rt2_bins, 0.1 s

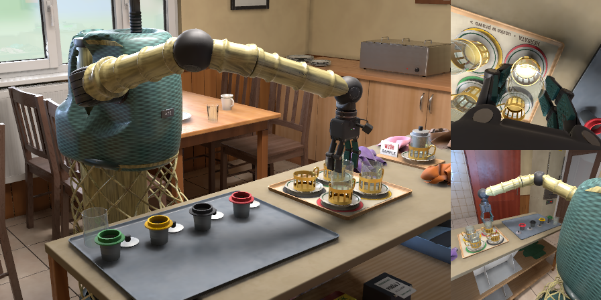R 831 150 136, -1 0 -100, -17 -99 1, 65. Base. Camera 1635 -1311 669, -63 72 -29, 75 66 -1

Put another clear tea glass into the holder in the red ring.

0 128 128 122 128 128 128 116 128 128 128
